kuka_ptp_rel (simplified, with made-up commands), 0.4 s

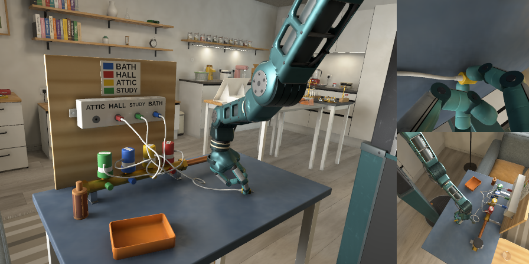R joints 83 27 44 5 -69 113, 57 -396 10, -55 18 -82, -78 25 58, 22, tips 0 30 106, 12 7 150, -12 7 150. Torso joints 813. Base. Camera 388 324 395, -23 -94 -25, -97 22 6

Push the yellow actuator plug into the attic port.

PTP_REL {A1 -1.23, A2 -5.90, A3 17.79, A4 -0.04, A5 -12.41, A6 -6.26}
GRIP(6.7)
